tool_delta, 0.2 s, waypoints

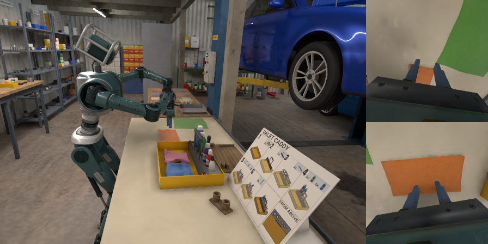R -75 499 1431, 3 100 -1, 31 -2 -95, 40. L -109 446 1655, -1 100 -1, 99 1 16, 36. Base. Camera 588, 1 31 95, 100 -4 0

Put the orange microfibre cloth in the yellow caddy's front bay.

R507493507501497515500 L500500500 B500500500
